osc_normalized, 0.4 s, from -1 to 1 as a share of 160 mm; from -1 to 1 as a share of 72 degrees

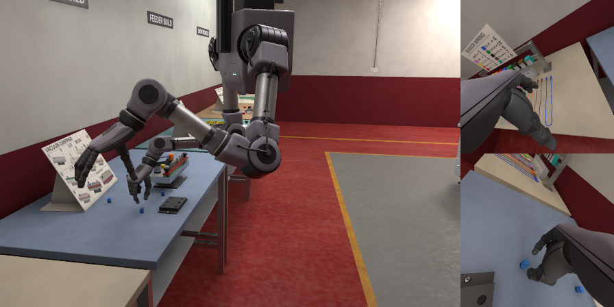R 389 -211 59, 0 0 -100, 85 52 0, 16, tips 15 24 125, 22 68 126, 5 43 74, -11 40 66, -27 38 59. L 498 375 336, 0 0 -100, -100 0 0, 96, tips 15 12 123, 26 -105 124, 5 -106 125, -16 -106 122, -40 -102 103. Base. Camera 480 1292 615, -29 -93 -24, -96 29 1

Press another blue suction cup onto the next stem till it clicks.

[0.013, 0.024, -0.036, 0.001, 0.001, 0.018, 0.68, 0.000, 0.000, 0.000, 0.000, 0.000, 0.000, 0.000, 0.000, 0.000, 0.000, 0.000, 0.000, 0.000, 0.000, 0.000, 0.000, 0.000, 0.000, 0.000, 0.000, 0.000, -1.00, 0.000, 0.000, 0.000, 0.000, 0.000, 0.000, 0.000, 0.000, 0.000, 0.000, 0.000, 0.000, 0.000, 0.000, 0.000, 0.000, 0.000, 0.000]
